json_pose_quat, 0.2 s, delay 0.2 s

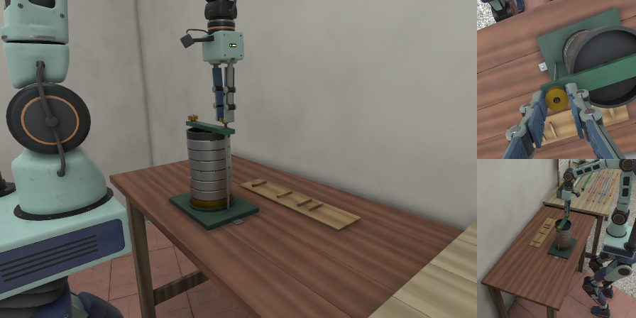R 399 40 284, 0 0 -100, 9 100 0, 28. Base. Camera -24 -561 373, 59 76 -27, 79 -62 -2
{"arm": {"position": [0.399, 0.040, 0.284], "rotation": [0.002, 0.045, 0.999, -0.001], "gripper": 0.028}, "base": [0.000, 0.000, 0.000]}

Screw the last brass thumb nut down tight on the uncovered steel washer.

{"arm": {"position": [0.399, 0.040, 0.274], "rotation": [0.004, 0.099, 0.995, 0.000], "gripper": 0.001}}
